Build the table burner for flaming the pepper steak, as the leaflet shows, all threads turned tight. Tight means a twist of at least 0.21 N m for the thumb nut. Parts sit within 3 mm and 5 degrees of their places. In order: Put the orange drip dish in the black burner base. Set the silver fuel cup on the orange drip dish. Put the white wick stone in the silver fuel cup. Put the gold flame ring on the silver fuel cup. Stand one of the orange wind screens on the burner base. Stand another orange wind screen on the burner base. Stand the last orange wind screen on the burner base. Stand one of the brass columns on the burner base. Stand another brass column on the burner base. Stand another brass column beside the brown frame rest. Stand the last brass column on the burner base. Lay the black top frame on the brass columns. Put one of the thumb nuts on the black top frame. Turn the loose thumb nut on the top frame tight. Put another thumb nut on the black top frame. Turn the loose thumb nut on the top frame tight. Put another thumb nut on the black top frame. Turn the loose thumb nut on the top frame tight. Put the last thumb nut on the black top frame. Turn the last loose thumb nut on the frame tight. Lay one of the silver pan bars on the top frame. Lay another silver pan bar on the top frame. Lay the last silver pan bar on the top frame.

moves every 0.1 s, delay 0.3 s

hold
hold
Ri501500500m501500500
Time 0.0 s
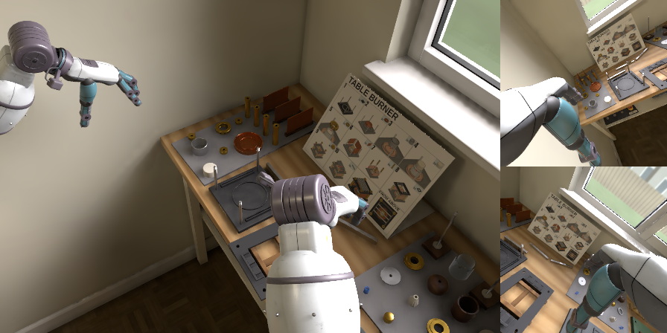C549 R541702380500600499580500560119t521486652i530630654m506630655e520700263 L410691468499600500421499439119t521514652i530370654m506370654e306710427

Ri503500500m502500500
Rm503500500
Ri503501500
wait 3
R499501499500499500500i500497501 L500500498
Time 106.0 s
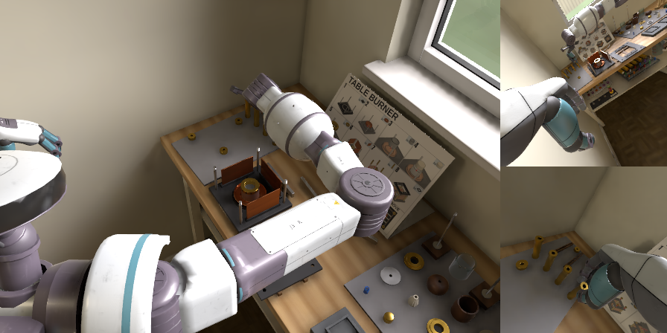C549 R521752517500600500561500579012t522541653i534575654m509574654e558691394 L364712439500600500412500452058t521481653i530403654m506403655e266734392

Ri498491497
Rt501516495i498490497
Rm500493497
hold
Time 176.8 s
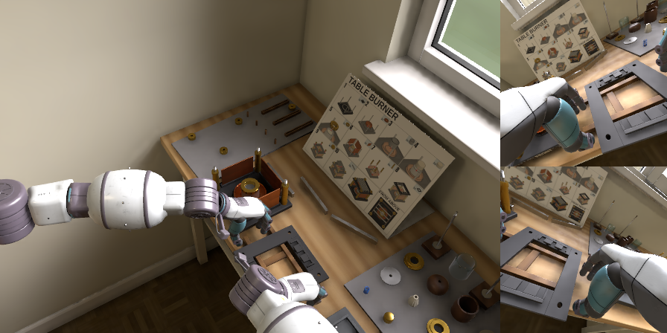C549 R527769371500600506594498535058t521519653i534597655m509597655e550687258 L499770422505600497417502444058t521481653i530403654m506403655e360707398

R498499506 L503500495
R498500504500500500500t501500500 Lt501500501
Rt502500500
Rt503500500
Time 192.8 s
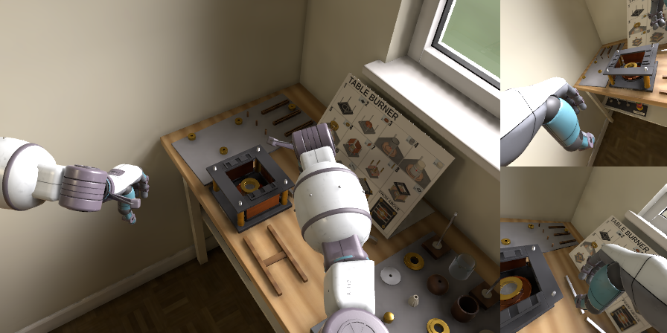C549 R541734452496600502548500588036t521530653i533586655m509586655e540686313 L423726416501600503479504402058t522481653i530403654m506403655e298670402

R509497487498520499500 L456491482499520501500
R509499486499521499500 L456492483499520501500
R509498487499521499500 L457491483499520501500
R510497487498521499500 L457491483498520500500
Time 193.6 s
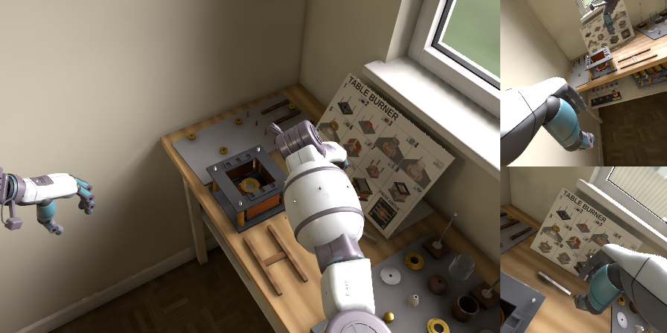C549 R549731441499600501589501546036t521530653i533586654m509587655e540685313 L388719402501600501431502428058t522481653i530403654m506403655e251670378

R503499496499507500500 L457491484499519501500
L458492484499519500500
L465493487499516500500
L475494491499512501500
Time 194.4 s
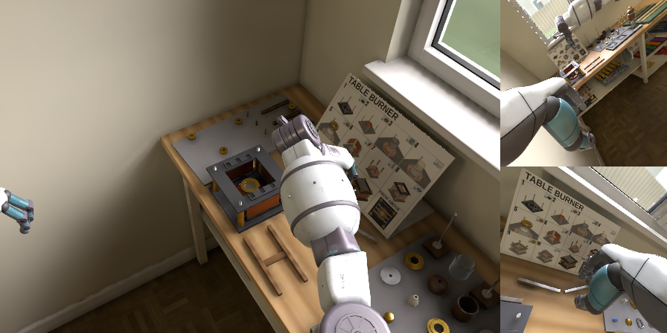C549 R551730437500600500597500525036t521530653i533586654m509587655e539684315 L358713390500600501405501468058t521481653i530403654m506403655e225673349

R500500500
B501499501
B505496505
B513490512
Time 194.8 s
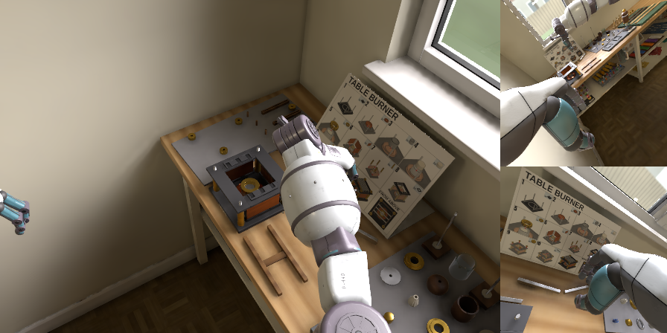C549 R552731437499600500597501525036t521530653i533586654m509587655e539684315 L358713390500600500405500469058t521481653i530403654m506403655e225673349

B521484521
R502504503499500500500 B529478528
B535473534
R501502502 B541469539
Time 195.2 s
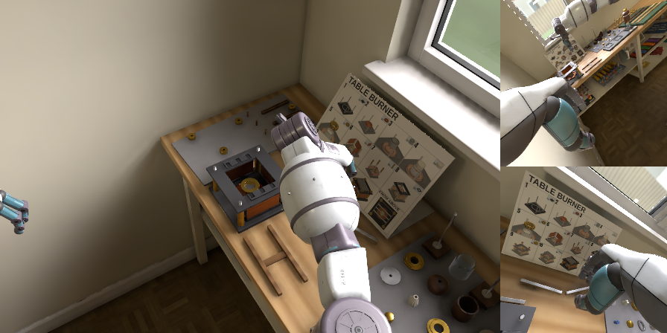C549 R550729442500600501596500528036t521530653i533586654m509587655e541684323 L357712391500600501406501467058t521481653i530403654m506403655e227673348

B545466543
B548465546
B550464547
B550464548
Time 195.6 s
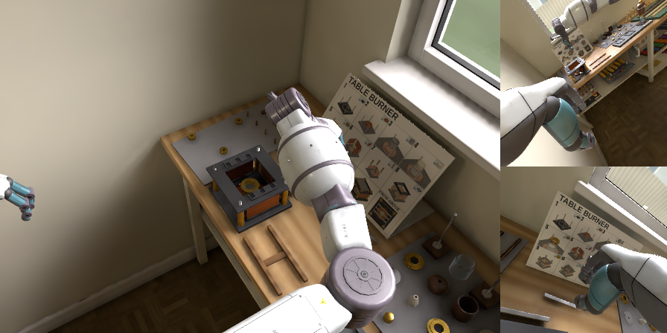C549 R546730471500600500593500537036t521530653i533586654m509587655e548684354 L359713401500600501409500458058t521481653i530403654m506403655e233673345

B549464546
B546466544
B542469540
B536473536
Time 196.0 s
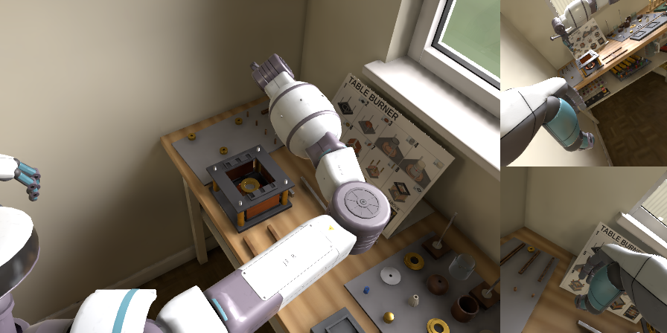C549 R534731509500600499587501549036t521530653i533586654m509587655e552684393 L358713415500600500416500446058t521481653i530403654m506403655e240673342

B530477530
B523482523
B515488515
B507494507
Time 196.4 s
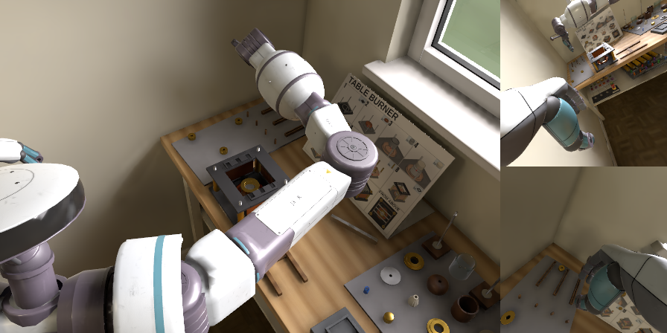C549 R521731538500600499582501558036t521530653i533586654m509587655e551684423 L356713426500600500422500437058t521481653i530403654m506403655e247673341

hold
hold
hold
hold
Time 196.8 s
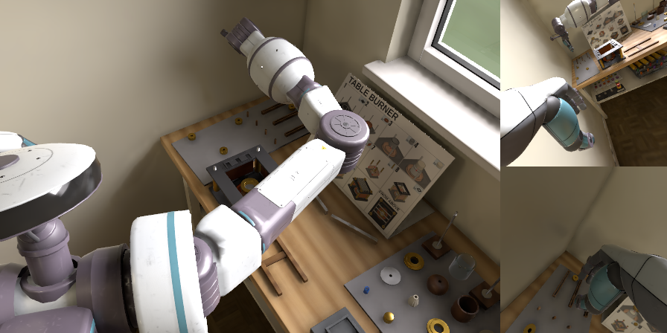C549 R516731548500600499579501561036t521530653i533586654m509587655e551684431 L355713430500600500425500434058t521481653i530403654m506403655e249673340

hold
hold
hold
hold
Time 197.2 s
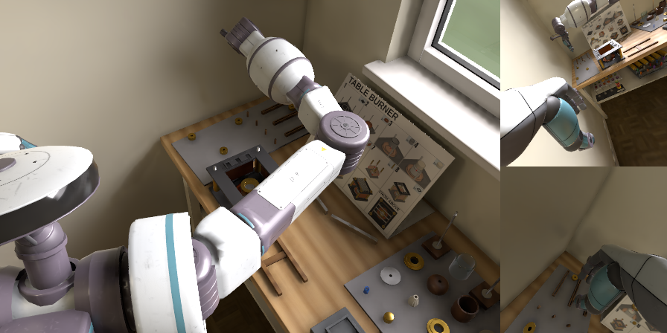C549 R516730547500600500579500561036t521530653i533586654m509587655e551684431 L355713429500600500425500434058t521481653i530403654m506403655e248673340

hold
hold
R507508504
R515516509
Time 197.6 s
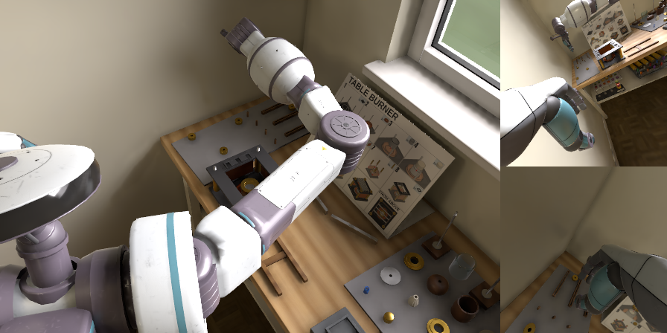C549 R516730547500600499579500561036t521530653i533586654m509587655e551684431 L355713429500600500425500434058t521481653i530403654m506403655e249673340

R525527514
R531532518
R535538520
R535538521e495511503
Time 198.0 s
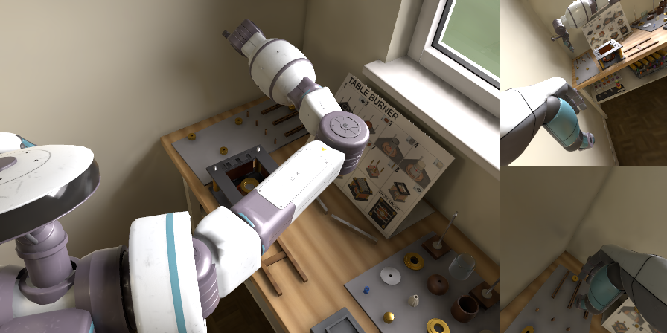C549 R519735550500600499579501561036t521530653i533586654m509586655e550686431 L355713429500600500425500434058t521481653i530403654m506403655e249673340

R534538520e493510505
R532535518
R523530513
R513524507
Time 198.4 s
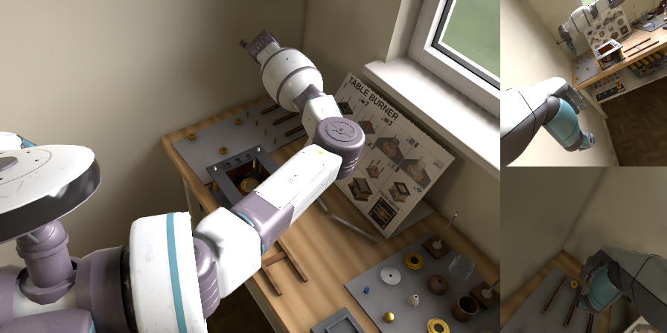C549 R533749557500600498579501561036t521530653i533586654m509586655e548690432 L355713429500600500425500434058t521481653i530403654m506403655e249673340

R504513503
hold
R500500500
R500500500
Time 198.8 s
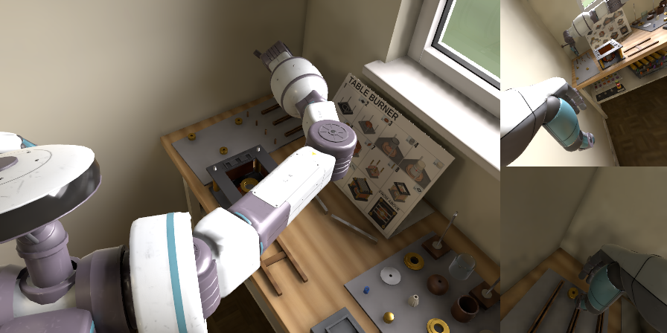C549 R541760562500600499579501561036t521530653i533586654m509587655e546694434 L355713429500600500425500434058t521481653i530403654m506403655e249673340

hold
hold
hold
R496506500
R493512500500501500500
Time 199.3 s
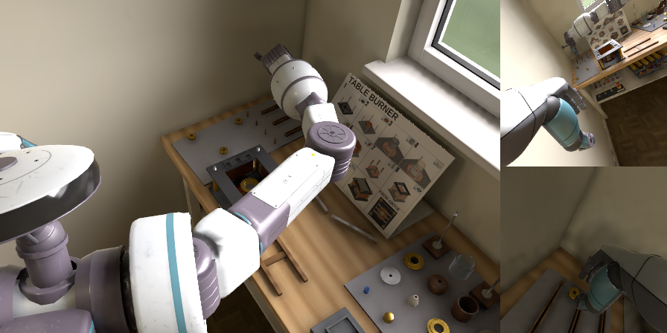C549 R541761562500600499579500561036t521530653i533586654m509587655e546694434 L355713429500600500425500434058t521481653i530403654m506403655e249673340

R493518500
R496518500
R498516500
R499512500
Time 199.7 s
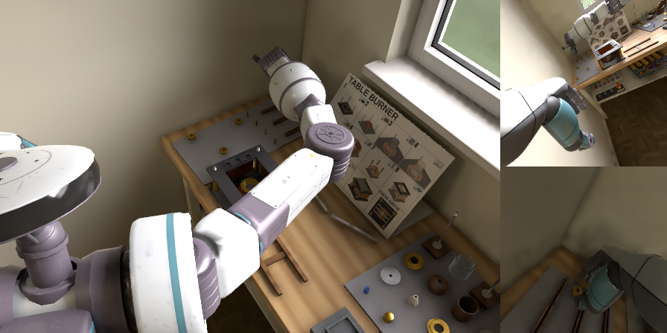C549 R539765562500600499580500560036t521530653i533586654m509587655e545696434 L355713429500600500425500434058t521481653i530403654m506403655e249673340

R500506500
hold
hold
hold
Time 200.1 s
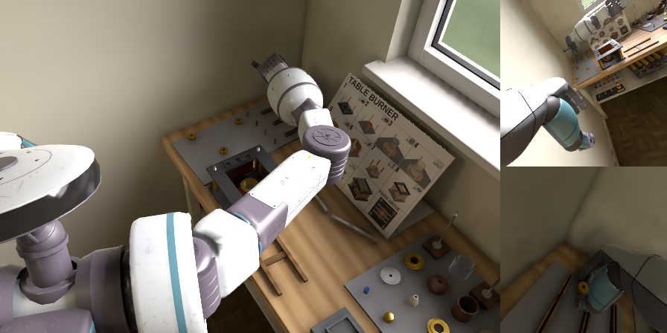C549 R539769562500600500580500560036t521530653i533586654m509586654e544698434 L355713429500600500425500434058t521481653i530403654m506403655e249673340

R500501500t500501500i500499500m500498500
R500499500t500505500i500495500m500495500
Rt500508500i500492500m500491500
Rt500510500i500490500m500495500
Rt500503500i500495500m500495500
Rt500499500i501500500m500499500
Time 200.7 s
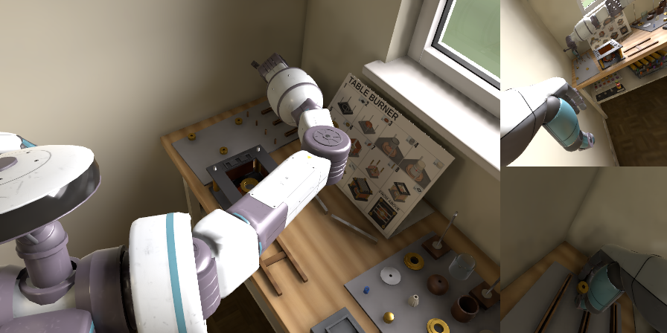C549 R539769562500600499580500560030t522533653i533583655m509583655e544698434 L355713429500600500425500434058t521481653i530403654m506403655e249673340

Rt501509497i499496498m500494498
Rt502522493i498490497m500490496
Ri498490497
Ri499490497m499490496
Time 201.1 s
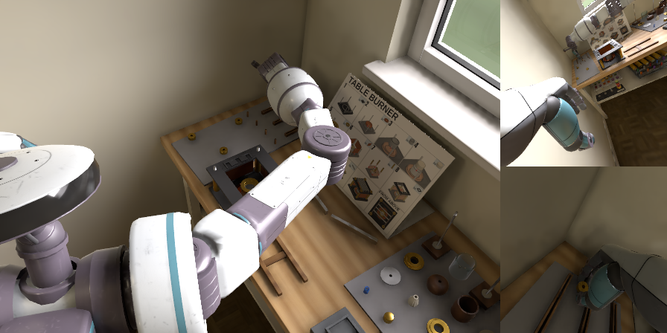C549 R539769562500600499580500560022t521536653i534578655m509578655e544698434 L355713429500600500425500434058t521481653i530403654m506403655e249673340

hold
hold
R500487499t503518495e503491500
R499476497500498500500
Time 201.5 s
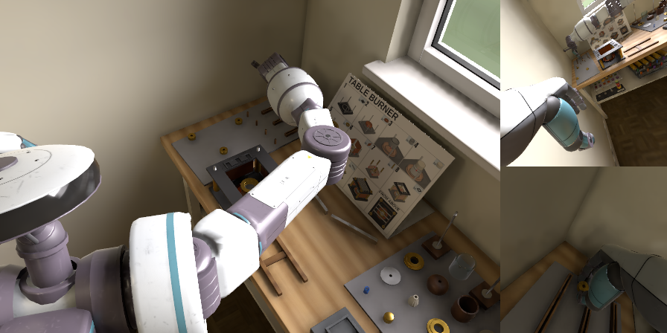C549 R539769562500600499580500560017t521539652i534577654m509577654e544698434 L355713429500600500425500434058t521481653i530403654m506403655e249673340

R494469485501491500500
R489475470500485500500t503516495
R486479461500480500500
R485482460500479501500t503518494
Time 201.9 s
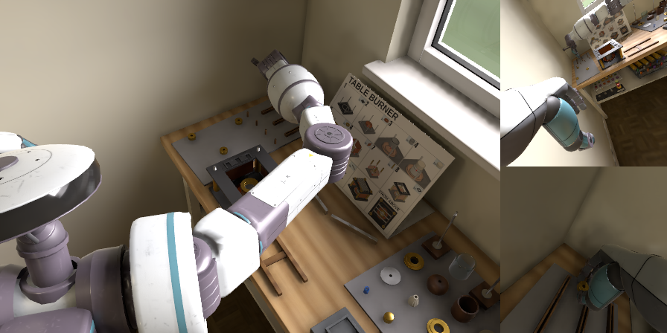C549 R538763562500600500579500562016t521540652i534577654m508576654e548695432 L355713429500600500425500434058t521481653i530403654m506403655e249673340

R484484460500479501500t504520494i498489497m500490496e535488462
R484484461499479501500t504521493e531486464
R484484461499479501500t504520493i497489496
R484484460499479501500t503519494
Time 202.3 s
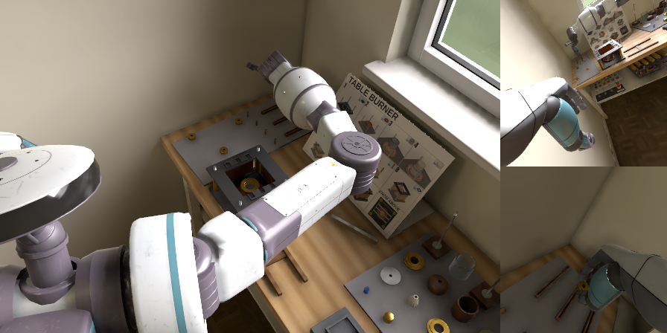C549 R533755547501600501560499580016t521540652i534577654m508576654e563691417 L355713429500600500424500434058t521481653i530403654m506403655e249673340

R484483460499478501500m500491496
R484484460499478501500
R484484461499479501500
R484484461499479501500
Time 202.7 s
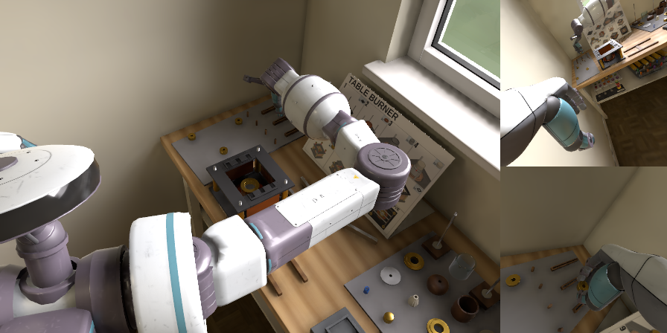C549 R526749531501600500534499594016t521540652i534577654m509576654e573686403 L355713429500600500425500434058t521481653i530403654m506403655e248673340

R484483461500479501500
R485484461500479501500
R485484460499479501500
R485484460499478501500
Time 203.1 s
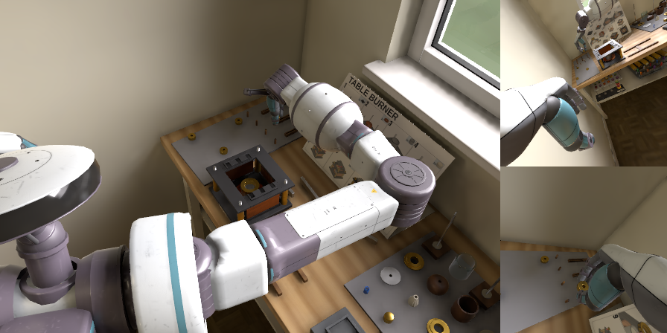C549 R520742516501600500506500600016t521540652i534577654m509576654e580683390 L355713429500600500425500434058t521481653i530403654m506403655e248673340

R484483461499478501500
R484485461499479500500
R484489462499480500500
R486497466499481501500
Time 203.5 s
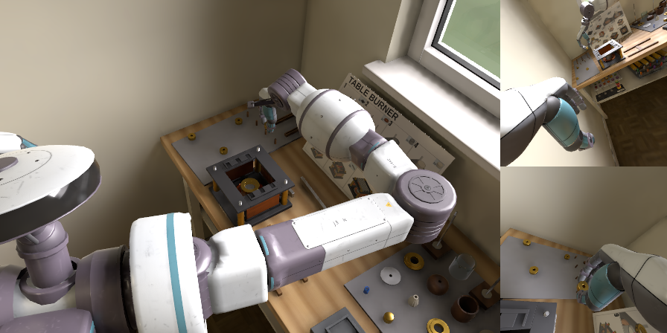C549 R513736500500600500476500597016t521540652i534577654m509576654e585679378 L355713429500600500424500434058t521481653i530403654m506403655e249673340

R491509478499488501500
R496519491499495501500
R500517499t503517495i498490497
Rt502513496i499492497m500494497
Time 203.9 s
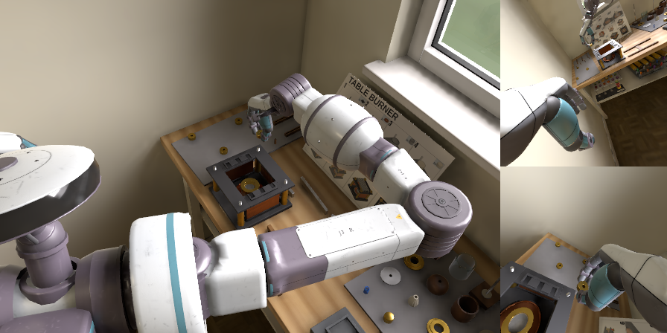C549 R507733485501600500452500587016t521540652i534577654m509576654e587677371 L355713429500600500424500434058t521481653i530403654m506403655e248673340

Rt502514496i499491498m500493497
Rt502513496i499492498m500494498
Rt502514496
hold
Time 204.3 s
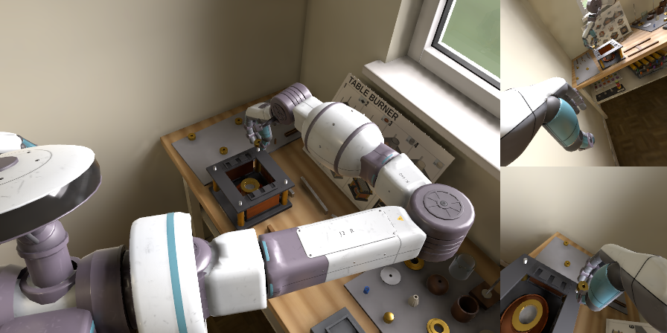C549 R507738485500600500450500587017t521539652i534577654m509576654e587678371 L355713429500600500425500434058t521481653i530403654m506403655e249673340

hold
R499504502t502512496
R499508503
R499509502t502512497
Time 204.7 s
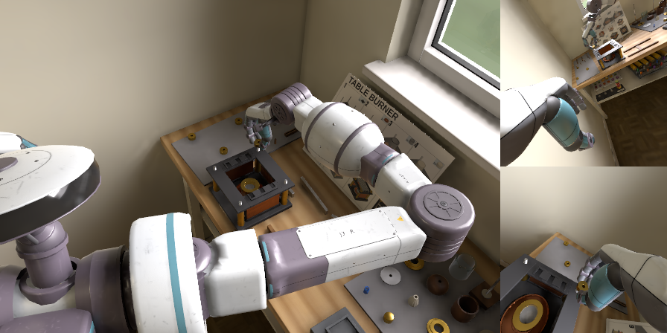C549 R507738484500600500450500587017t521540652i534577654m509577654e587678371 L355713429500600500425500434058t521481653i530403654m506403655e249673340

R500506501
R500503500t503514496m500493497
Rt503516495i498492497
Rt503518495i498491497m499492497
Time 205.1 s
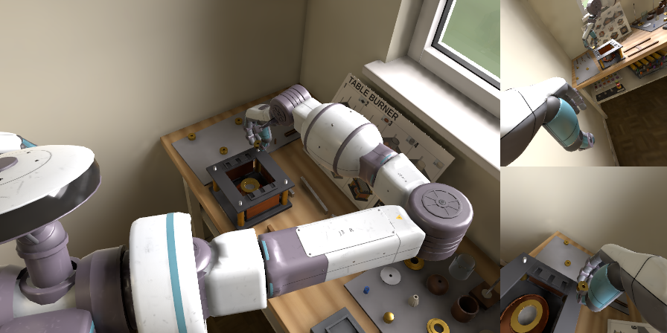C549 R507740485500600499450501587017t521539652i534577654m509576654e587678372 L355713429500600500425500434058t521481653i530403654m506403655e249673340

Rt502514496i498492497m500494497
hold
R500502501
R500506501t502515496
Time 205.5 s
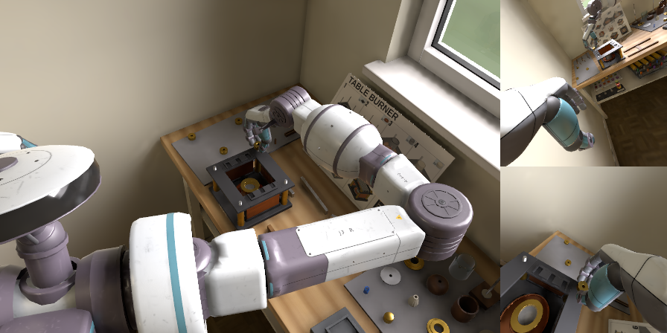C549 R507741485500600499450500587016t522539652i534577654m508576654e587678372 L355713429500600500425500434058t521481653i530403654m506403655e249673340

R500507500
R500505500t503519494i498490497m499492497
Rt503517495i498491498m499493498
Rt503520494i498490497m499492497
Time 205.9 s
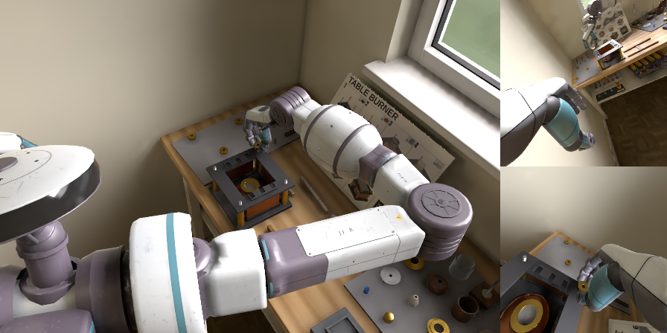C549 R507742485500600499450501587017t522539653i534576654m509576654e587678372 L355713429500600500425500434058t521481653i530403654m506403655e248673340

Rt503523492i498489496m500491496
hold
R500501501t503522493m500492497
R500502501i498490497
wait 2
R500501501500513500500
R500501501500527500500t503520494m500493497
R500500500500536500500
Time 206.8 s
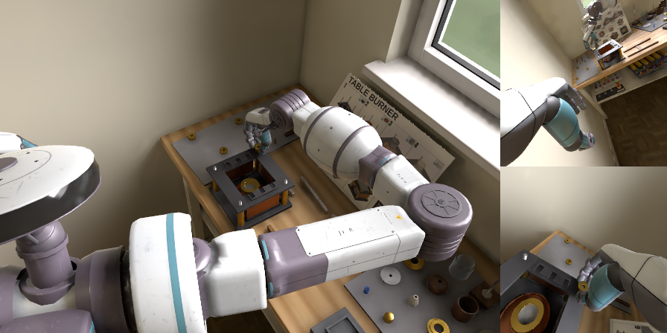C549 R507743485500600500450500587016t522539653i534576654m508575654e587678372 L355713429500600500425500434058t521481653i530403654m506403655e249673340

R499500501500539500500
R499500501500542500500
R499500501500546499500e490507534
R499500501500550499500t503518494i498492497m500494497
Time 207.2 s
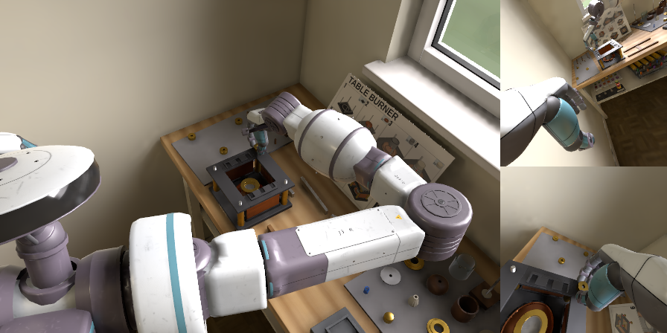C549 R507743485499600499484500599016t521539653i534576654m509575654e586679374 L355713429500600500425500434058t521481653i530403654m506403655e248673340

R499500501499554499500t502509498i499496499m500497499
R499501502499555499500t499500500i500499500m500500501
R499500502499541498500t500499500i500501500m500501500
R499500501499521498500
